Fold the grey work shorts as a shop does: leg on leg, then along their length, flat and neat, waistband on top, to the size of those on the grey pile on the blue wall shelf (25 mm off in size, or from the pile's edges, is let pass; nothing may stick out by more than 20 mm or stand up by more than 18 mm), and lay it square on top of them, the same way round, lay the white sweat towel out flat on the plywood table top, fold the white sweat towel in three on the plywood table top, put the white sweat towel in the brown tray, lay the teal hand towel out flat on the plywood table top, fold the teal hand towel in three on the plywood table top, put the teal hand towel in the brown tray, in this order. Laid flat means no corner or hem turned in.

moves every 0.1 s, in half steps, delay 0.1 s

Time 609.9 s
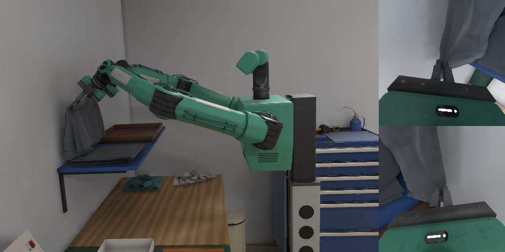C509 R379532667424564506436423504008e489522722 L375532618424564506564577495008e478525550

R510518501500500502500 L510518499
R516516500500500504500 L514516500500500504500
R518514500500500504500e502504514 L516514498
R518514500 L518514498501500504500
R518512500500500504500 L518514498501500504500
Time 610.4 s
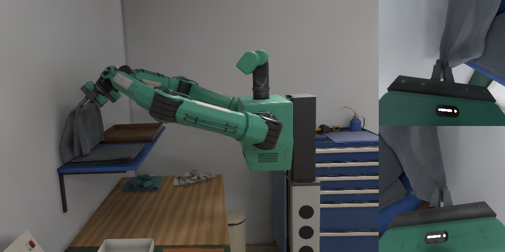C509 R381537667422562506438422505008e490524726 L377537618422562506562578495008e478528545

R516516498 L516516500
R516514500501500504500 L516514500500500504500
R516514500 L516512500e503504488
R518512500501500504500 L518512498501500504500
R520510498 L520510500501500504500
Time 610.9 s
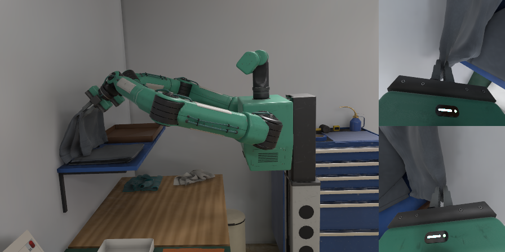C509 R384542667420560506440420505008e491526731 L381541617420560506560580495008e479529541

R520510500500500504500 L520512498
R520510500 L520510498500500504500
R520512500500500504500 L520510498
R520510498 L520510500
R522508501501500504500 L520510498500500502500
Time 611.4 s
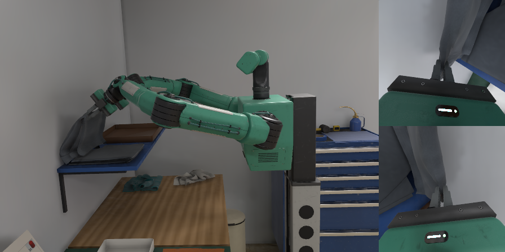C509 R389545666418558506443418505008e492527735 L385545617419558506558582495008e480531537

R522508499 L522508499501500504500
R518506498 L518504498
R514502500500500502500 L514502500
R508500501
hold
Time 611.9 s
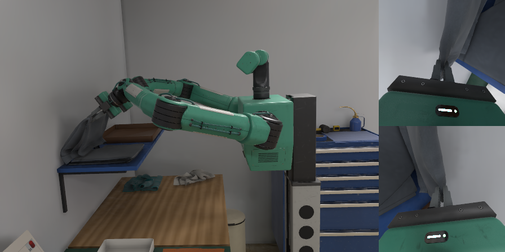C509 R393547666417556506444417504008e493528737 L389547617418556507556583496008e481532533

L504498500500498502500
hold
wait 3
R504496500
L504496499
hold
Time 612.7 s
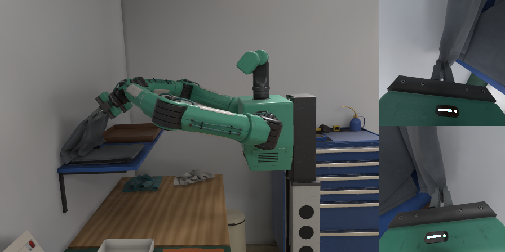C509 R393547666417556506444417504008e493528738 L389547617417556506556583496008e481532533

hold
hold
R504498500
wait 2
R510494499 L508494501
R516490500 L514490500500500502500
R522486501500500502500 L522488499
R526486499 L529486497
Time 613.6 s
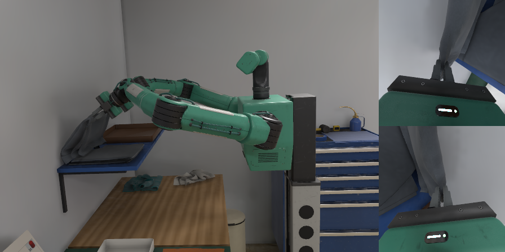C509 R394546666417556506444417504008e493527738 L390546617417556506556583496008e481532533

R529488497502500502500e507492507 L528488499500500502500
R528492499e507490507 L528492499e507492491
R528496499500500502500 L527496497500500502500
R528498499500500502500 L529496497502500502500
R528500499500500504500 L528500499
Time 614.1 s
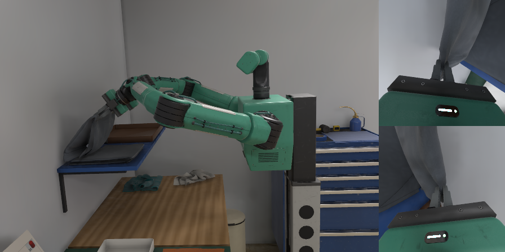C509 R401545665417555506445416504008e495525741 L397544616416555506554584496008e483530530

R529502497 L528502499500500504500
R528504499 L528506499
R526506499502500502500 L527506497
R524508499501500504500 L525508497502500502500
R524510499 L524510499501500504500
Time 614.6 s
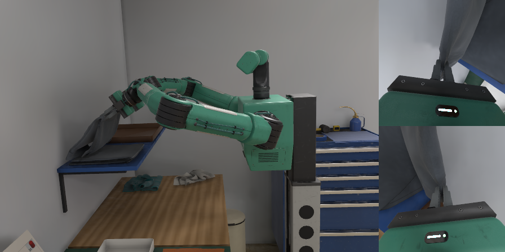C509 R407546665415553506447415504008e497525744 L403546615415553506553585496008e485530526

R524512499500500504500 L524512501
R522512499 L522512499500500504500
R518512500 L518512500
R514508502500500502500 L514508500
R508504501 L508502499500500502500
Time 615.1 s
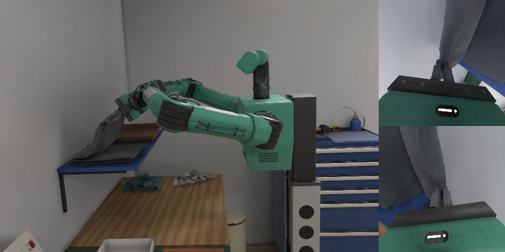C509 R412549664414551506449414504008e498527746 L409550615414551507551586496008e485532524

hold
hold
hold
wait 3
R508502501502500502500 L508504501502500502500
R512508499e500500500 L512510501
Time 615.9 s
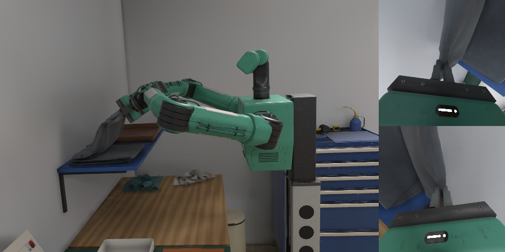C509 R413550664414550506450414504008e498527746 L409550615414550507550587496008e486533523

R514516500500500504500e500506502 L514516500500500504500
R516518500500500504500e500510504 L514516500499500506500
R518522502500500504500e497514506 L516520500e500508496
R518520500501500504500e498512504 L516520500501500504500e500506496
R518520500501500504500e498512504 L518522500501500504500
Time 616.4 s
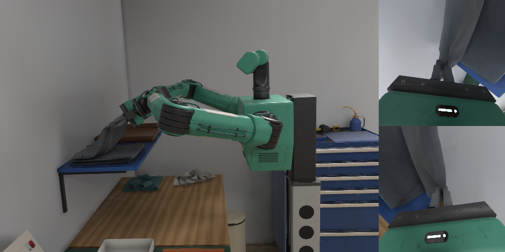C509 R416555664412548506452412504008e498529748 L412555615412547507547588496008e486535522

R518520500501500504500e498514504 L518522500500500504500
R516520502499502506500e498514504 L518520500500500504500
R516522502499500506500 L516520500499498506500
R516522500499500506500 L516522500501500506500
R516520500501500506500 L516520500501500506500
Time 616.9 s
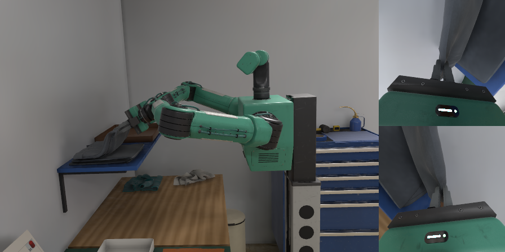C509 R420561664410544506456410503008e498532749 L416561615410544507544590497008e486537520

R516520500 L516520500501500506500
R516520500501500504500 L516520500499500506500
R516520500499500506500 L516522500499500506500
R516522500499500506500 L514522500
R514520502499500506500 L514520500501500504500
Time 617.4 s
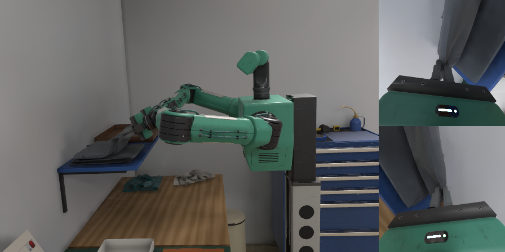C509 R424567664408540507461408503008e497535750 L420567615408539507539592497008e486541519

R514520502501500506500 L514520500501500506500
R516522500501500506500 L516522500501500506500
R516520500e496508498 L516522500499500506500
R516520500500500504500 L514520500499500506500
R514520500499500506500 L516522502499500506500
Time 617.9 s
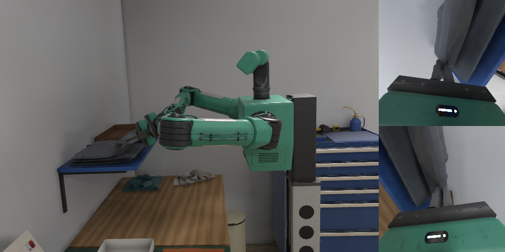C509 R427573664407536507464407502008e497539750 L423573615407535507535594497008e485545519

R514524502501502506500 L516522502501500506500e495514505
R514520502501500506500 L514520502e498508502
R512516499 L512518499500500504500
R510512501500500502500 L508512499
R506504501 L504504500
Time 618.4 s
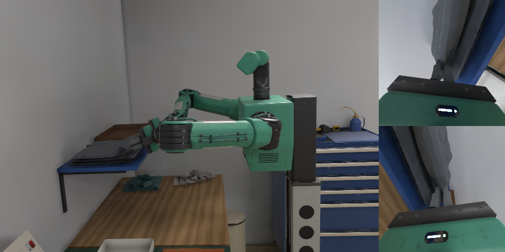C509 R430579664405532507469405502008e496542750 L426579615405531507531595498008e485548519

R504502500
hold
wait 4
R500498500
hold
hold
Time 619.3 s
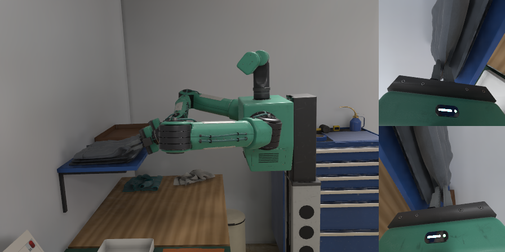C509 R430579664405531507469405502008e495543750 L426579615405531507531595497008e485549519

hold
R504502500500500502500 L504502500
R504504500 L506504501500500502500
R506508501 L506508499
R506508501500500502500 L506510499502500502500
R506510499 L506510499
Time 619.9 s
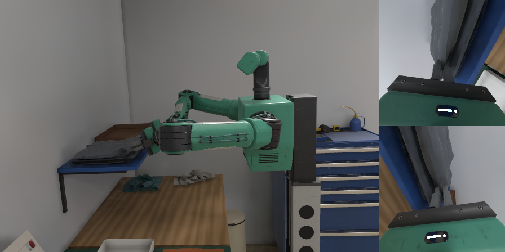C509 R430581664405531507469405502008e495544750 L427581614405531507531595497008e484550519

R506510499 L506510501500500502500
R506508501502500502500 L504508500
R504506500 L504504500500500502500
hold
L502500500
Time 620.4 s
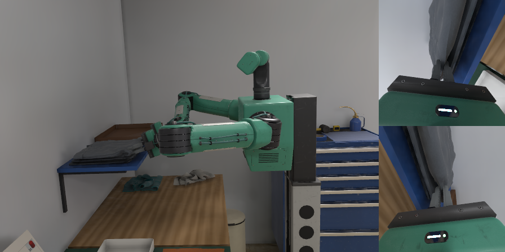C509 R431583663405529507471404502008e495546750 L428583614405529508529596498008e484552519

hold
hold
R502496502500502500516 L500498500500500500516
L500496500
R502494500 L500494500
L502494500
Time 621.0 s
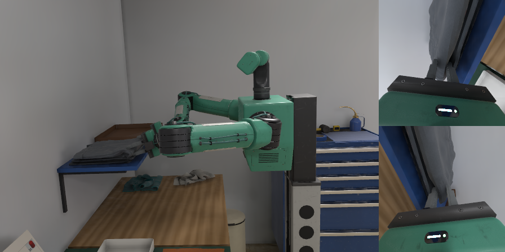C509 R431583664405529508471404502024e494545749 L428583614405529508529596498024e484552519

R502494500 L502494500
R502494500 L502494500
hold
hold
hold
R508500499e500494502 L508498501
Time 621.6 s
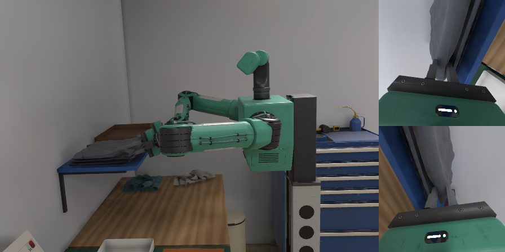C509 R431582664405529508471404502024e495545749 L428582614405529508529596498024e485551518

R516500500 L516500500
R522498499500500502500 L524500499500500502500
R526498499 L527500497
R528498499500500502500 L528498499500500502500
R529498497 L528498499
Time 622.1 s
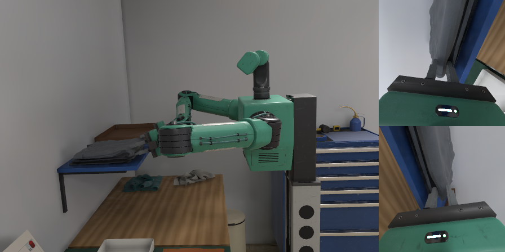C509 R436582663404529508471404502024e495544749 L432582614404529507528596498024e485552518

R531498498 L530496500
R530496500 L529496497
R530494500500500498500 L531494498500500498500e502488502
R529492497500500496500e502490500 L529490497500498496500e498488502
R526490499499500496500e502488498 L526488499499500496500e500490500
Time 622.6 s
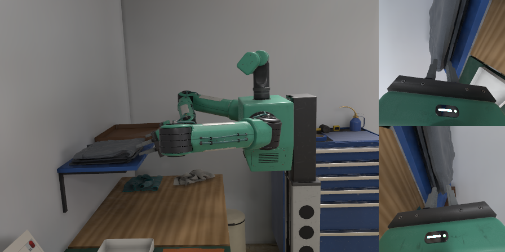C509 R443582663405529507471404502024e495545749 L439582613405529507529596498024e485551518

R522486499499500496500 L522488501499500494500
R516486500499500492500 L518488500499500492500
R514484500499500488500 L514482500499500488500
R512482499499500488500 L512480499499500488500
R512478499499500488500 L512478499499500488500
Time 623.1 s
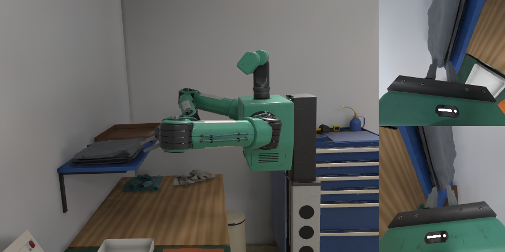C509 R447578662407536507464407503024e495541750 L444578613407536507536593497024e485548518

R510474499499500488500 L510472499499500488500
R510472499499500488500 L508472499499500488500
R508476499499500490500 L506476501499500490500
R504480500499500492500 L506480501499500492500
R502488500 L504488500
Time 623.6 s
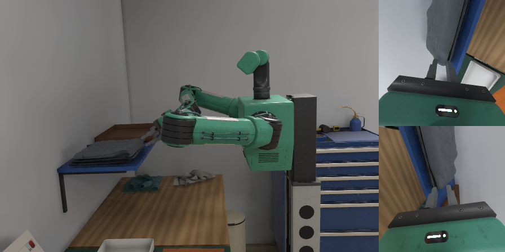C509 R449573662411545507455411504024e497537751 L445573613411545507545589497024e487543517

hold
hold
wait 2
R498496502501500492500 L498496500499500492500
R492494503500500482500 L490494497498500482500
R483492504499500474500 L483492492499500476500
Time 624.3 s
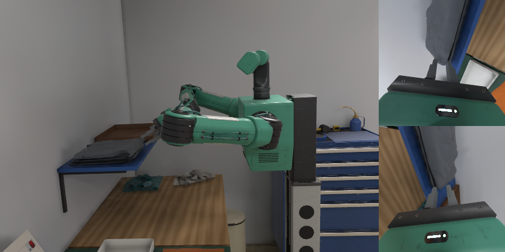C509 R449571662413549507451413504024e498536751 L445571613413549507549587496024e487542517

R481492504498500469500e507488507 L481492492498500469500
R481492504498500468500 L481492492498500466500
R481494504498500466500 L483492494498500466500
R481498504496500465500 L483496492498500468500
R483498504496500465500 L481498492498500468500e497488510
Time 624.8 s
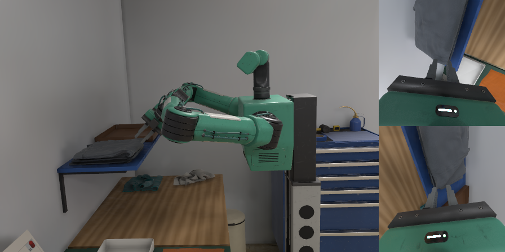C509 R443570663430571506429429505024e499533751 L440570611430571505571570495024e489539516

R483498504498500468500 L481498492498500466500
R485498504498500468500 L481498492498500466500
R485500504498500466500 L483500492498500468500
R483502504498500466500 L481504494496500467500
R481506504498500468500 L479506493496500467500
